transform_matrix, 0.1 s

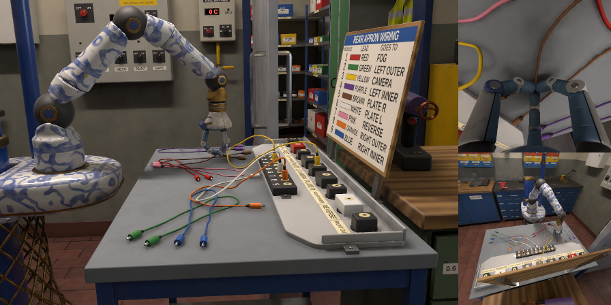R 535 155 870, 0 0 -100, -45 90 0, 2, tips 0 -8 133, 8 5 133, -8 4 133. Base. Camera 518 -1267 1203, 3 97 -22, 100 -4 -3
matrix: -0.896 -0.445 -0.002 0.535 -0.445 0.896 0.000 0.155 0.002 0.001 -1.000 0.870; gripper: 0.002; thumb: 0.000 -0.008 0.133; index: 0.008 0.005 0.133; middle: -0.008 0.004 0.133
base: 0.000 0.000 0.000

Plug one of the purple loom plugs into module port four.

matrix: -0.896 -0.445 -0.003 0.535 -0.445 0.896 0.000 0.156 0.002 0.001 -1.000 0.868; gripper: 0.000; thumb: 0.000 -0.003 0.130; index: 0.002 0.001 0.129; middle: -0.002 0.001 0.129
